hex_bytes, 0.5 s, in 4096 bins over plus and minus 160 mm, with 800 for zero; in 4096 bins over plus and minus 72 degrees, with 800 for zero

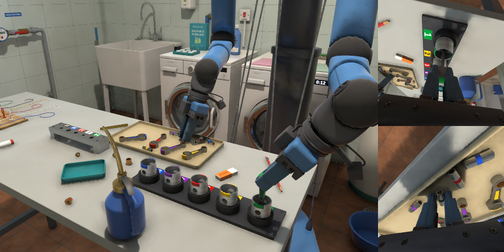R -15 421 891, -31 94 -16, 46 0 -89, 18. L 152 334 502, -49 82 30, -52 0 -86, 14. Base. Camera 441, 0 40 92, 100 0 0

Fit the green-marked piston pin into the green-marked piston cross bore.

8848037E4800800800FFF800800800800800800FF6800800800
